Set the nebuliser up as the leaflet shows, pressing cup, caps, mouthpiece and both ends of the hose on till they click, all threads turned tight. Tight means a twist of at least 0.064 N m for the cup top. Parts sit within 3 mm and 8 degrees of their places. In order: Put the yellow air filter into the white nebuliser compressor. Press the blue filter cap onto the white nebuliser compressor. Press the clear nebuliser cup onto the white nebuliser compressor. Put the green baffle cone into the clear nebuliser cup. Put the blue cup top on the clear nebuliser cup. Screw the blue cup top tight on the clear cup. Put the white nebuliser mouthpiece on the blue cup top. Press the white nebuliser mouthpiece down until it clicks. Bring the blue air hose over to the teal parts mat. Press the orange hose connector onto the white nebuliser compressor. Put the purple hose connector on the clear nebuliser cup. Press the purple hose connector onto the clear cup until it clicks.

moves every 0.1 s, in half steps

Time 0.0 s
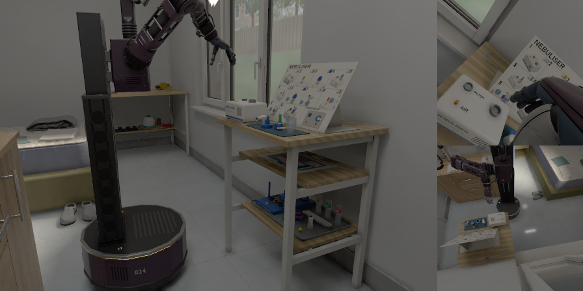C515 R504498598500600500595500531081t513490603i518589604m503590605r489590602l476588586e470445524

R499500501
hold
Ri501500500r500491501l500498501
Rm501500500r500464495l502480506
Ri502500500m502500500r502446473l505455497
Rr502456456l506448473
Rl504466460
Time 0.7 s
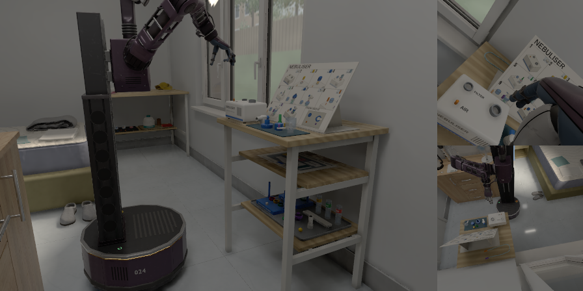C515 R504498598500600500595500531081t513490603i520589604m505590605r491537578l481543583e470445524

hold
Rl500500488
Rr500500498l501500498
Rr500500498l501500498 B501501496
B504504487
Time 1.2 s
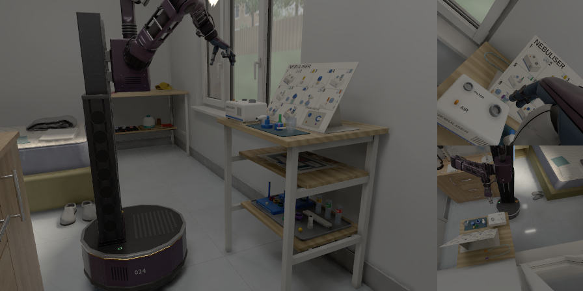C515 R504498598500600500595500531081t513489603i520589604m505590605r491533558l483532552e470445524

Rr500500498 B508508475
Rl500500499 B513512462
B517515450
Rr500501499 B520518440
B522520433
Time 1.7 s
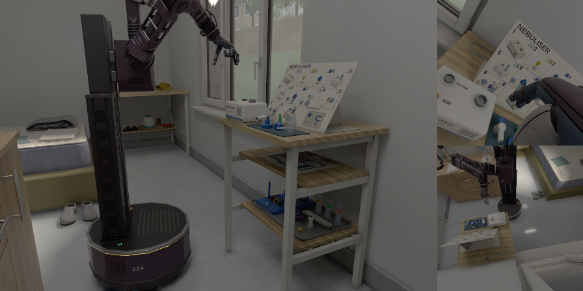C515 R507498590500600500598500519081t513489603i520589604m505590605r491533557l482532550e463445521

B524521428
B526522423
B526522423
B526522424
B525522427
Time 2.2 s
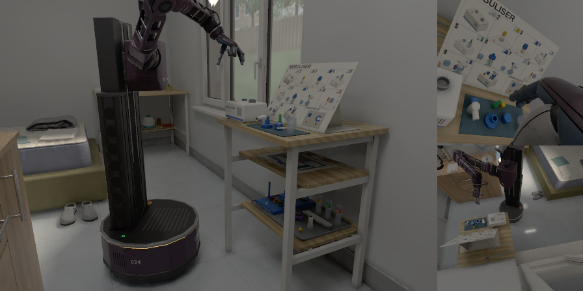C515 R512498571500600500599500489081t513489603i520589604m505590605r492534556l482532550e450445518

B523520432
B520518440
B516515450
B512512460
B508508474
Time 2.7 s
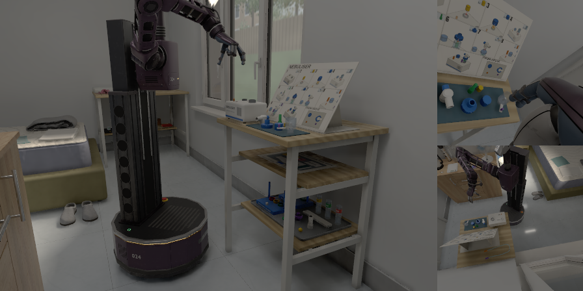C515 R512498557500600500595500468081t513489603i520589604m505590605r492534556l482532550e440445518

B505504486
hold
hold
hold
hold
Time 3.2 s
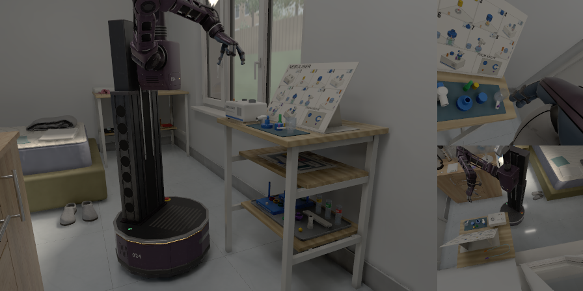C515 R512498555500600500594500466081t513489603i520589604m505590605r492534556l482532550e439445518

hold
hold
hold
R520516501500496500500t500506501i500492501m500493500
R542536498500492500500t500512501i500485501m500488500
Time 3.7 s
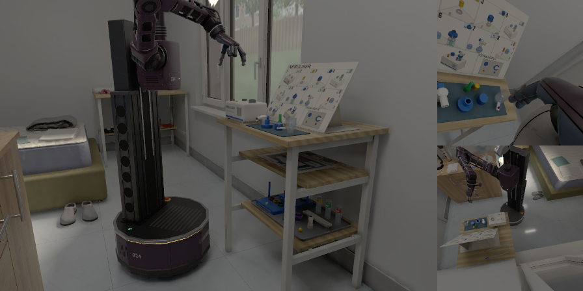C515 R514500556500600500595500468080t513493604i520584605m505586605r492534556l482532550e440446518

R568562493500488500500t500513501m500488500
R587576492500486500500t500512500i500489500m500488500
R596586491499484499500t500512500i500489500m500488500e579540511
R598588493499484499500t500506500i500495500m500489500
R598588493499482499500t500506500i500495500m500495500e579568508
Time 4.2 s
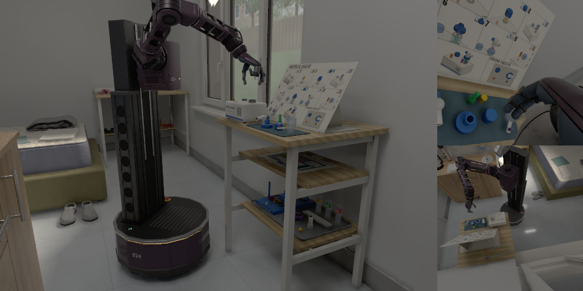C515 R536520553499600500598501480045t513509605i520567605m505567605r492534556l482532550e458454520

R598588490500482497500t500504500m500496500e575578509
R599590489500484497500t500512499i500493499m500495499r500500499l500501499e573578519
R598588490500484497500t500503500i500499500m500498500l500501500
R595584493499484499500t501513498i500493499m500493498l500500499
R592580493499484499500t500497500i500502500m500502500l500500501
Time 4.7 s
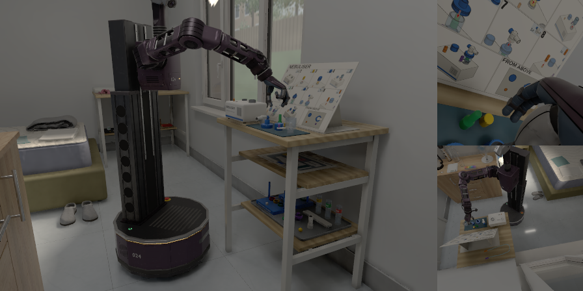C515 R561542551499600500600501494028t513520604i520561605m505561604r492534555l482533550e477474527

R574564494500486497500i500502500
R551546496500490497500m500504501
R527522499
R510506502
hold
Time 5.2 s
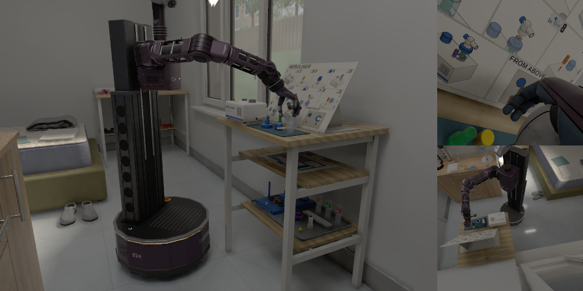C515 R570550550500600500600500500038t513514604i520565605m505565605r492534555l482533550e485486534

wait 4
R500496503
hold
hold
hold
R498520504t500505500i500495500m500495500
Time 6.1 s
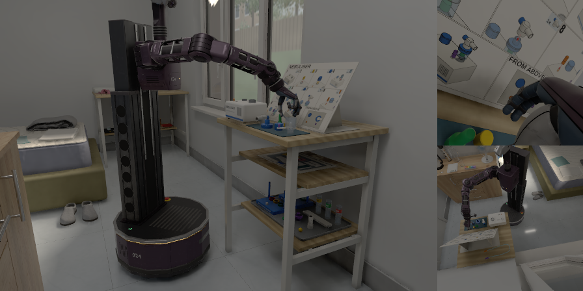C515 R570550550500600500600500500038t513514604i520565605m505565605r492534555l482533550e485486534

R498542504
R497552503t500505500m500495500e510526510
R499546501t500504500i500495500m500495500
R499528501t500503500m500495500
Rt500503500i500496500m500495500
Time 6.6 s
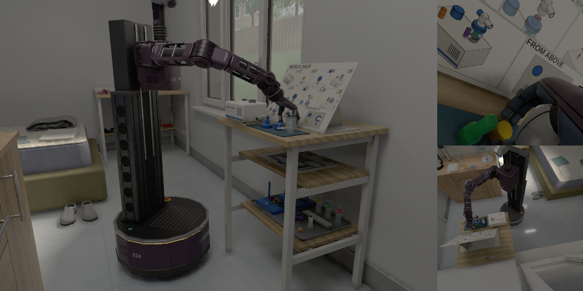C515 R570560550500600500600500500024t513521604i520557605m505557605r492534555l482533550e486491535

Rt500503500i500495500m500495500
Rt500503500m500495500
Rt500504500i500495500m500495500
Rt500504500i500495500m500495500
Rt500499500i500499500m500495500
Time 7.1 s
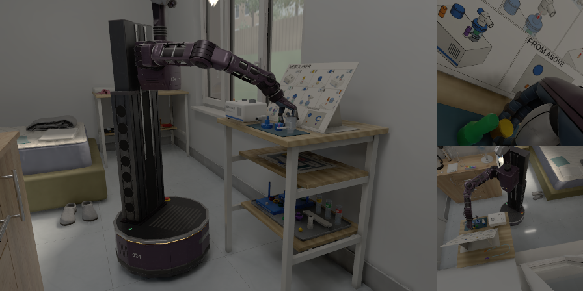C515 R570560550500600500600500500015t513524605i520552606m505550605r492534555l482533550e486491535

Ri500501500m500495500
Rt500505499i499497499m500499499l500500499
Rt501512497i499494498m500499498r500500498l500500498
R498500504t500510498i499495499l501500498
Rt501509498m500497499r500500497l501500498
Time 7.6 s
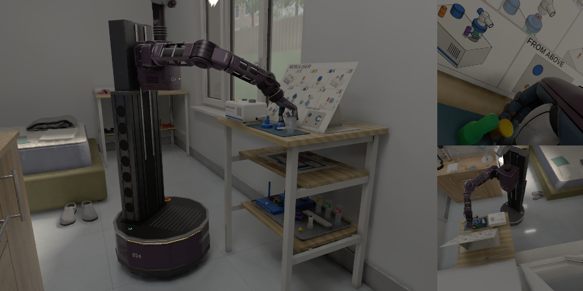C515 R570560550500600500600500500013t512525604i520551605m505549605r492534554l482533549e486491535

R497500503i499495499l501500498
Rm500496499r500500498
Ri499494498r500500498l500500498
hold
Rr500500498l500500498
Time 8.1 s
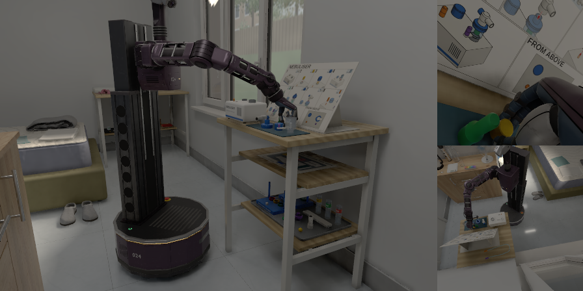C515 R570560550500600500600500500013t513525604i520551606m505548605r492534551l482533546e486491535

R500484503
R500458503
R497428508t501509498r500501498l500501499
R491406517
R481402540500498500500e483430491
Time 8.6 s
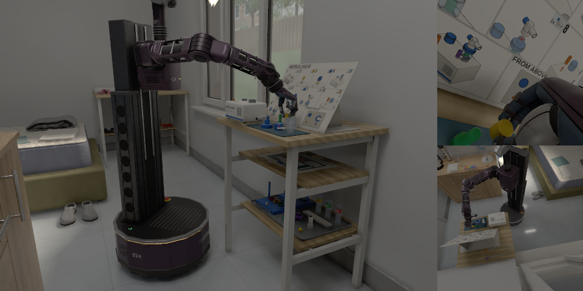C515 R569548551500600500600500500013t513524605i520551606m505548605r492534548l482534544e484484533

R467412570500496500500e486424500
R455434598500494500500t501510497r500501499l500501499e490428510
R445460613499492501500t501511497
R442478621500490500500t502512497i499493498m499496498
R440486626501492501500r500501499
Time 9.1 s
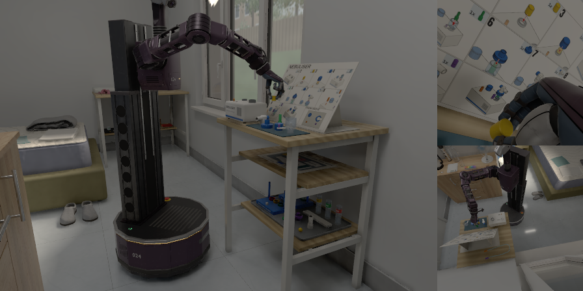C515 R558534574501600499600499506012t513525604i520551606m505548605r492535547l482535543e483468536

R441486624501492501500
R441484624500492500500i499492497m500496498e518468549
R440484626500492500500e521470557
R440484626501492501500e522474564
R440486623501492501500e524480569
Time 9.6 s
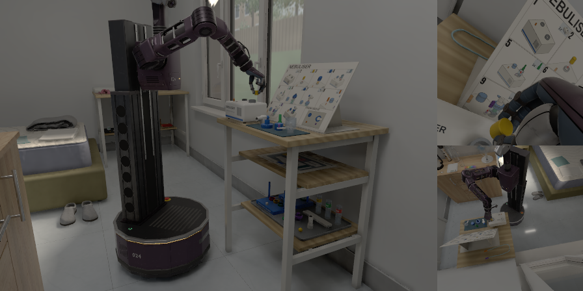C515 R543530605500600500599500512011t513525604i520552605m505548605r492536547l482535543e487461548

R442486621500492500500e522480576
R451500602500492500500e521492568
R467522570
R483528535
R494518511t501508498i499494499m500499500
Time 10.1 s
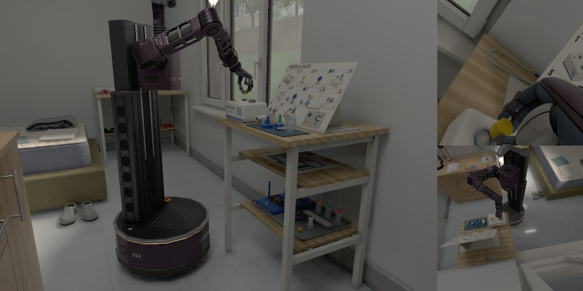C515 R533532627500600500599500517011t513525604i520552605m505547605r492536547l482535543e492460563

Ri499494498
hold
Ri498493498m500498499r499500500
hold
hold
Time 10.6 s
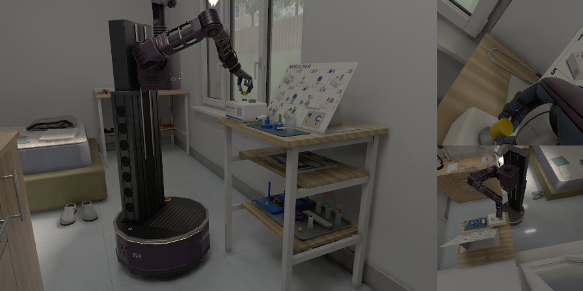C515 R533533627500600500599500517012t513525604i520552606m505548605r491536547l482535543e492461563

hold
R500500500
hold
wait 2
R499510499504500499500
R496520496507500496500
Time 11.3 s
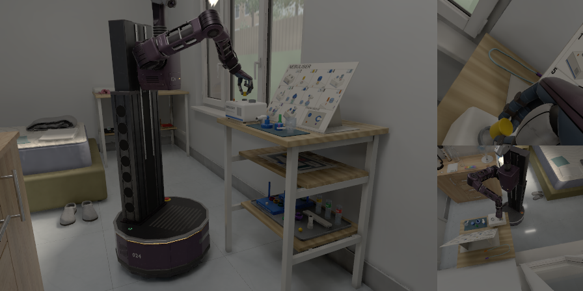C515 R533534626501600502599499517012t513525604i520552606m505548605r491536547l481535543e492461562

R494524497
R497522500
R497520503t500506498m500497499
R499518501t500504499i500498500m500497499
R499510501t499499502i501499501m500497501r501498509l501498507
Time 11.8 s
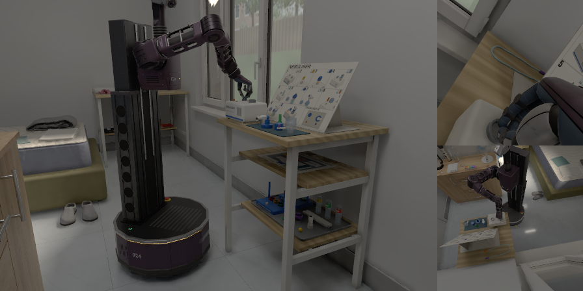C515 R532539626502600503599497517000t513535602i519545604m505544603r491536547l481535543e494466561

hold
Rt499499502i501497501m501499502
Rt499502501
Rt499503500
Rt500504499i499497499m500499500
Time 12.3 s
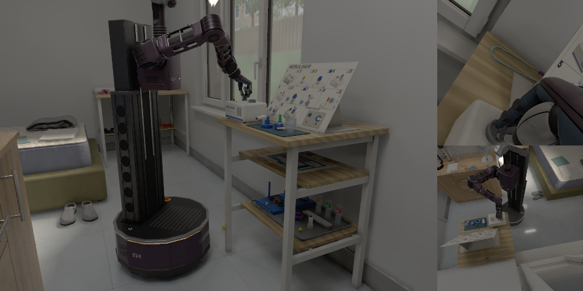C515 R532539626502600503599497517000t513534605i520543606m506542604r492534556l482533550e494466561

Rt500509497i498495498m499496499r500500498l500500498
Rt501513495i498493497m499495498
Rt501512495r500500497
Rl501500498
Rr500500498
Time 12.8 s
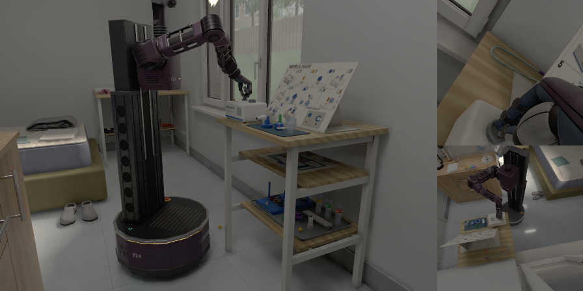C515 R532539626502600503598497517000t513537604i520541605m505540604r492534553l483533548e494466561

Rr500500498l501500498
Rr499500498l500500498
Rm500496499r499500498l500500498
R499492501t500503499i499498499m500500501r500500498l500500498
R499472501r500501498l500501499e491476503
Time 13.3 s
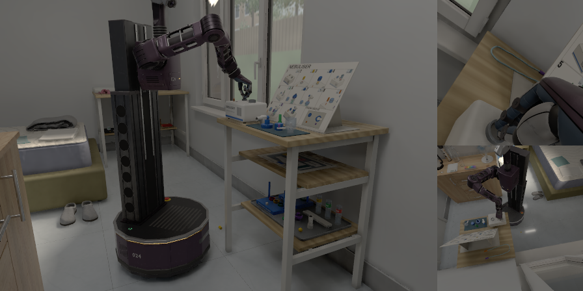C515 R532538626502600503599498517000t513536604i520542605m505541605r492534550l482533545e494466561

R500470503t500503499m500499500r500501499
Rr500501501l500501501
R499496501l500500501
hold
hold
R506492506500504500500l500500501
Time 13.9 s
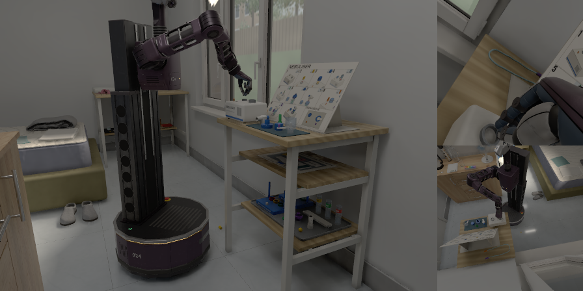C515 R532535626502600503599498517000t513535604i520542605m505541605r492535550l482534545e492462561

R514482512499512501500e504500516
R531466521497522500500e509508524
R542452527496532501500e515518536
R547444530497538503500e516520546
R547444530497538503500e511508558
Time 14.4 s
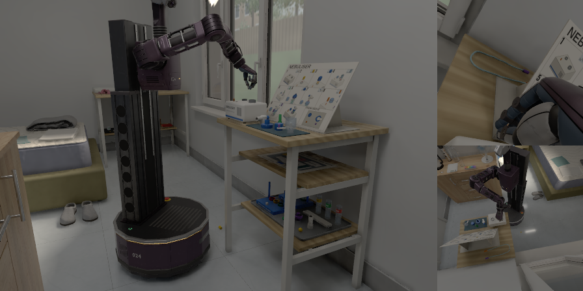C515 R539527630501600501600499500000t513535604i520542605m505541605r492535550l482534546e495465568

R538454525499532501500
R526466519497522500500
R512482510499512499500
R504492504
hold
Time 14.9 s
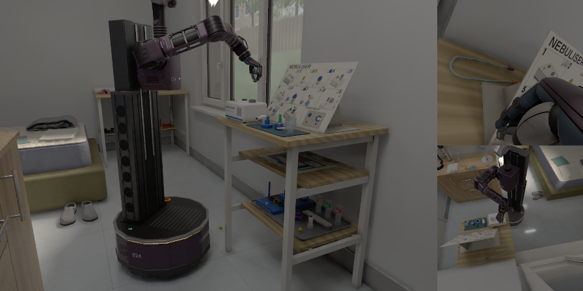C515 R546518634500600500598500479000t513535604i520542605m505541605r492535550l482534546e495464577

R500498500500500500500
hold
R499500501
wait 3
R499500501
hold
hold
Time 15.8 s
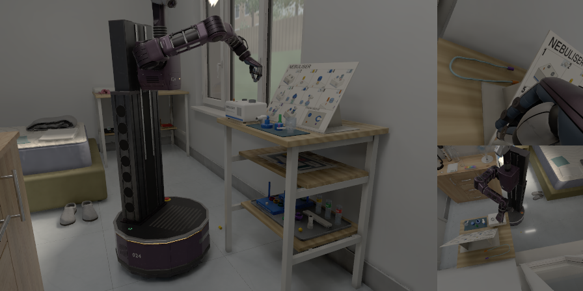C515 R547518634500600500598500479000t513535604i520542605m505541605r492535550l482534546e495464577

R491498505503488500500t500503499i499498499m500500499r500500501
R484496509507472499500t500497500i500504501m500506500r500500502l501500501
R476494515513454499500t500488501i502513501m500515501r500500503l501499502
R468492519516442499500t499483500i501516500m500519501l500499503
R465490522516434502500i500515499l500499502
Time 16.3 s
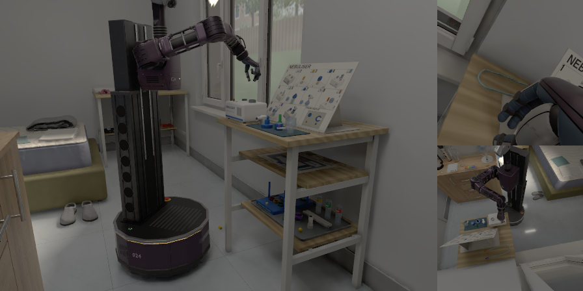C515 R542517637499600507600500507014t513526605i521552606m505553605r492535553l482533548e495466569

R467492523517432503500r500500502
R468492525517432506500i499504500l500500501
R468492525515432507500
R468490525515432510500r500499501
R468490525514432512500
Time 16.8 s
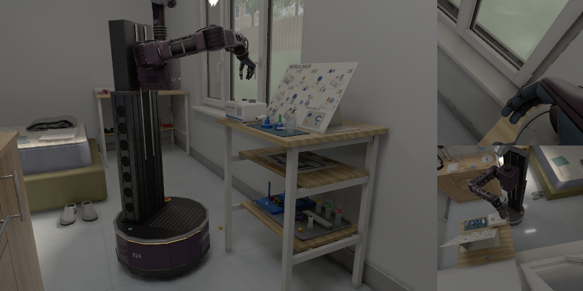C515 R533515644484597517575500566030t512518604i520561605m505561605r492534555l482533550e496475559

R468492525512434513500
R470494526511436512500e513540529
R474494522507448510500e509518530
R483496517504462507500e505500526
R490498510503480503500e502496514
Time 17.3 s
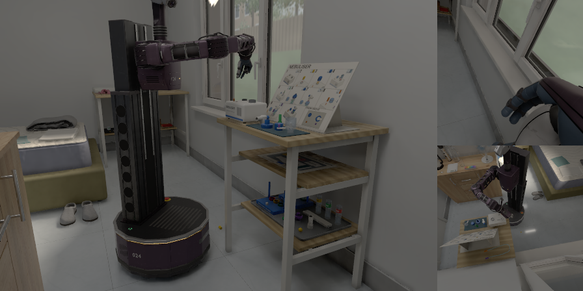C515 R527513648469594514541500591030t512518604i520561605m505561605r492534556l482533550e498483564

hold
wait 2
Rt501499500i500501500m500499500
Rt500493501i499508501m499492495
Rt500483501i496518501m499479480
Rt500476500i494524499m500479468
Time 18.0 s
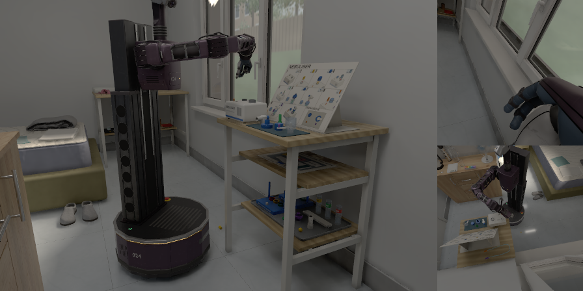C515 R526513649469594513538499593040t512507605i518574607m504546593r492534556l482533550e498483565

Rt501478498i495520497m501485466
Ri496511497
Rm501500489
Rt500498499m500500495
hold
hold
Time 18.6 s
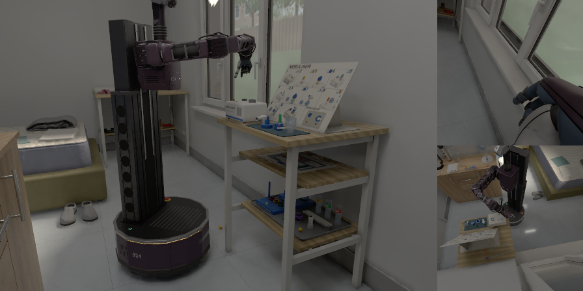C515 R526513649469594513538499593060t513490603i513589604m505537563r492534556l482533550e498483565

B500501502
B500505509
B501511519
B501517530
R501500507499500501500 B501522540
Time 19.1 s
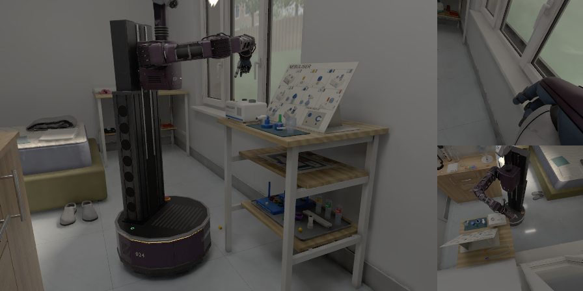C515 R526513657468594512533499594061t513490603i513589604m505537562r492534556l482533550e503483573

B501527549
B501531556
B501535563
B501539570
B501542575
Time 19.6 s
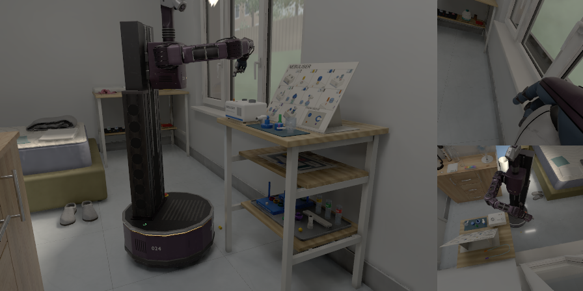C515 R523513691466594505515500599061t513490603i513589604m505537562r492534556l482533550e517482608

B501544579
B501545581
B501545581
B500545582
R497500500 B500544580
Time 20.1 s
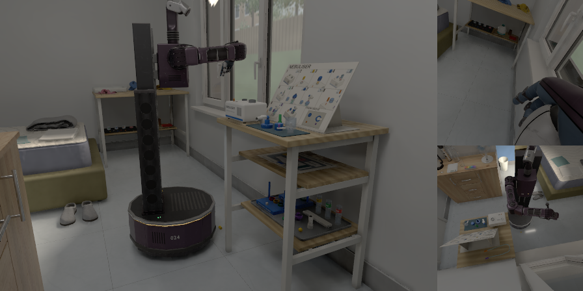C515 R506513741466594495485500599061t513490603i513589604m505537562r492534556l482533550e524482661

B501542576
B501539572
B501537567
B501533560
B501529552
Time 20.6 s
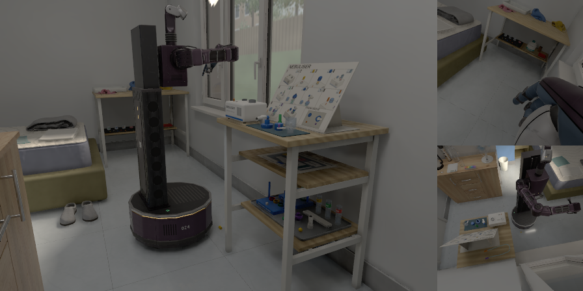C515 R477513780468594486459500591061t513490603i513589604m505537562r492534556l482533550e517482706

B501524544
B501519534
B501514524
B501508514
hold
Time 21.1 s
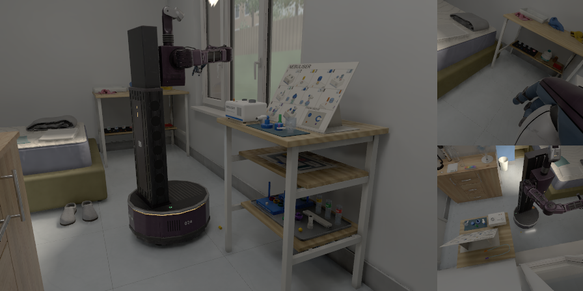C515 R459513797471594482447500585061t513490603i513589604m505537562r492534556l482533550e510482725

hold
hold
hold
hold
hold
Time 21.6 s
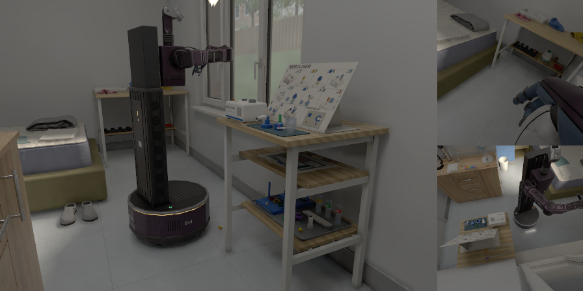C515 R459513797471594482447500585061t513490603i513589604m505537562r492534556l482533550e510482725

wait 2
R497500500501500501500
R497502503503500506500
R497502506505500511500
R498504507508502517500e509546495
R500506508511502523500
